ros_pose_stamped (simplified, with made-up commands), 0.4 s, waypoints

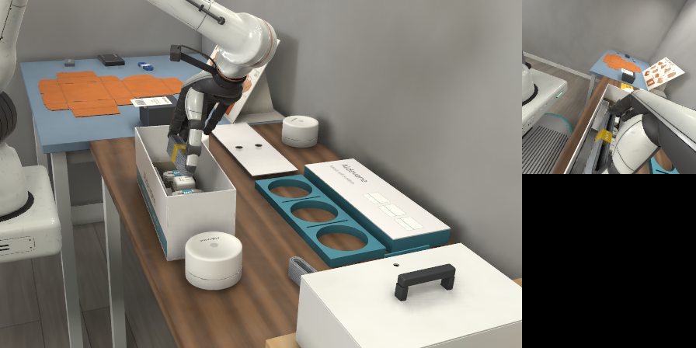R 438 -80 192, -27 2 -96, 11 99 -1, 136, tips 21 -21 173, 30 153 175, 6 150 177, -17 147 173, -40 145 147. Base. Camera 119 -1203 655, 37 84 -41, 92 -38 5
pose: {position: {x: 0.4382, y: -0.0803, z: 0.1916}, orientation: {x: -0.056, y: -0.989, z: -0.002, w: 0.137}}
gripper: {position: 0.1363}
thumb: {thumb_x: 0.0213, thumb_y: -0.0215, thumb_z: 0.1728}
index: {index_x: 0.0302, index_y: 0.1525, index_z: 0.1753}
middle: {middle_x: 0.0061, middle_y: 0.1497, middle_z: 0.1767}
ring: {ring_x: -0.0175, ring_y: 0.1466, ring_z: 0.1727}
little: {little_x: -0.0401, little_y: 0.1449, little_z: 0.1470}
base: {forward: 0.0000, left: 0.0000, turn_left: 0.000}

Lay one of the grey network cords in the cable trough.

pose: {position: {x: 0.4229, y: -0.0781, z: 0.1858}, orientation: {x: -0.060, y: -0.989, z: -0.006, w: 0.133}}
thumb: {thumb_x: 0.0226, thumb_y: -0.0074, thumb_z: 0.1769}
index: {index_x: 0.0292, index_y: 0.1457, index_z: 0.1771}
middle: {middle_x: 0.0061, middle_y: 0.1501, middle_z: 0.1769}
ring: {ring_x: -0.0175, ring_y: 0.1464, ring_z: 0.1728}
little: {little_x: -0.0400, little_y: 0.1451, little_z: 0.1474}
base: {forward: -0.0001, left: 0.0000, turn_left: 0.000}
